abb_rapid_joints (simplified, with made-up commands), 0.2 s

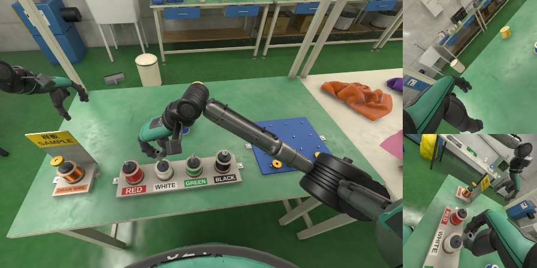R joints 40 20 -53 109 52 -76 -10, 384 72 141, -1 1 -100, 28 96 0, 10, tips 15 34 124, 23 59 125, 6 60 125, -10 43 56, -22 42 51. L joints 46 54 -36 84 65 -62 -2, 585 344 169, 1 0 -100, -96 29 -1, 74, tips 15 -2 125, 23 -91 125, 7 -91 125, -10 -40 66, -22 -39 59. Torso joints 337. Base. Head -8 49. Camera 96 -10 569, 62 -9 -78, -13 -99 1
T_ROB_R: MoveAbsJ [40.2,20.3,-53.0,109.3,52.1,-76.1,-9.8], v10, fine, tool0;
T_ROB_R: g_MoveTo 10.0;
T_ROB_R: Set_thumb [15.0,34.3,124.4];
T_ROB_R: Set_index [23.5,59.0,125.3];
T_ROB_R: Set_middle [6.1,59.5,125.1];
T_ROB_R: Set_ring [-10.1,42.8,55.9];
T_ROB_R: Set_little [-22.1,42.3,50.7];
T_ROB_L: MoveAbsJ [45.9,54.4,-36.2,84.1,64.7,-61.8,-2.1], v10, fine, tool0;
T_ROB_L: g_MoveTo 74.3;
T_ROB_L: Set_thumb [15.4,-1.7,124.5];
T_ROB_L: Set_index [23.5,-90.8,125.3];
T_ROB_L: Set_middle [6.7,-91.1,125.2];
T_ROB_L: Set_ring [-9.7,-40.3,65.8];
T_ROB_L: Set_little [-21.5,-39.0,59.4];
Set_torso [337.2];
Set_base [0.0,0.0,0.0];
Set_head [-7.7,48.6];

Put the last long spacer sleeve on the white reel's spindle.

T_ROB_R: MoveAbsJ [38.0,20.5,-53.5,111.4,45.5,-75.6,-1.9], v50, fine, tool0;
T_ROB_R: g_MoveTo 0.0;
T_ROB_R: Set_thumb [15.3,45.0,121.3];
T_ROB_R: Set_index [22.5,54.3,123.9];
T_ROB_R: Set_middle [5.9,53.8,122.6];
T_ROB_R: Set_ring [-10.5,42.3,56.5];
T_ROB_R: Set_little [-21.7,42.3,50.6];
T_ROB_L: MoveAbsJ [45.9,54.5,-36.2,84.2,64.7,-61.8,-2.0], v10, fine, tool0;
T_ROB_L: g_MoveTo 73.9;
T_ROB_L: Set_thumb [15.4,-2.4,124.5];
T_ROB_L: Set_index [23.4,-91.0,125.3];
T_ROB_L: Set_middle [6.7,-91.3,125.2];
T_ROB_L: Set_ring [-9.8,-40.2,65.9];
T_ROB_L: Set_little [-21.4,-39.1,59.3];
Set_base [-0.1,0.0,0.0];
Set_head [-7.8,48.5];
